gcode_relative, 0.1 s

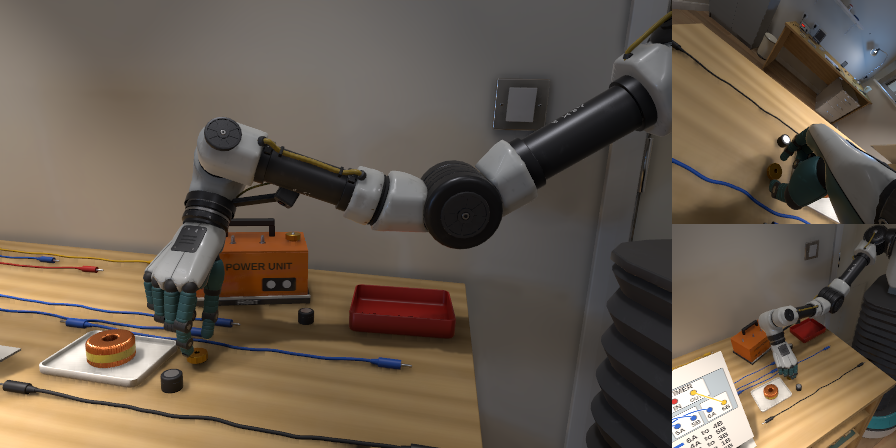R 618 -232 853, 0 0 -100, 40 92 0, 18, tips 15 24 124, 15 70 126, 6 43 74, -10 40 66, -22 39 60. Base. Camera 539 359 1138, -15 -96 -23, -99 15 3

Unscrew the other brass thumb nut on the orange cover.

G91 G1 X-1.5 Y-8.8 Z10.7 A0.0 B0.0 C-6.3 S17.9
